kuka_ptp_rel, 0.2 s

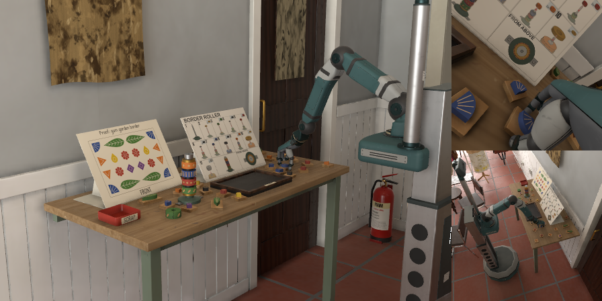R joints 5 53 103 -13 -1, 646 -39 15, 1 -2 -100, 100 -7 1, 24, tips 14 19 124, 15 73 125, 6 44 66. Torso joints 736. Base. Camera -905 1968 674, 68 -70 -23, -72 -69 0

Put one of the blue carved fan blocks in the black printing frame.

PTP_REL {A1 0.55, A2 0.09, A3 0.43, A4 -0.78, A5 8.81}
GRIP(9.6)
SET_middle({middle_x 0.0, middle_y 0.5, middle_z -1.0})
